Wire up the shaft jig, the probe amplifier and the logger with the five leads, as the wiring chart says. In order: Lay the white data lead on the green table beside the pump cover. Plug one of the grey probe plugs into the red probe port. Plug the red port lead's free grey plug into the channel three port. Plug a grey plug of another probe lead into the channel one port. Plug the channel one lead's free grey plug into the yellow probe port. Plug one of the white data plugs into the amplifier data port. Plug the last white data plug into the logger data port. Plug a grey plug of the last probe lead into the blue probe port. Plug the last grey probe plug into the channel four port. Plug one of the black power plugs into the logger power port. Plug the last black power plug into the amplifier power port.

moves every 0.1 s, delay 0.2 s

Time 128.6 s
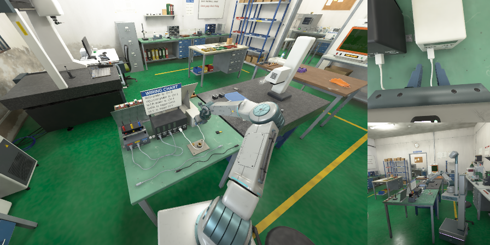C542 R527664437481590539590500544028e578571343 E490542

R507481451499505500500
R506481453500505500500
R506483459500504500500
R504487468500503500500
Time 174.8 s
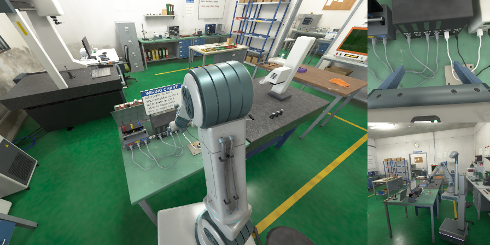C542 R489636389479588542589499546110e513525302 E490542

hold
hold
hold
hold
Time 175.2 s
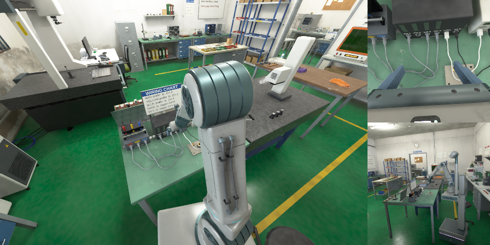C542 R489637389479588542589499546110e513525302 E490542

hold
hold
hold
hold
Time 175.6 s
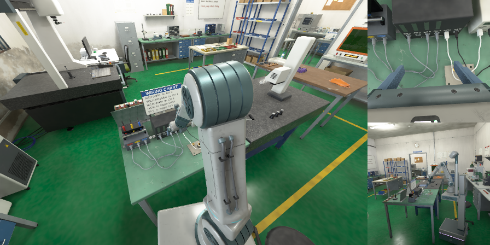C542 R489637389479588542589499546110e513525302 E490542

done
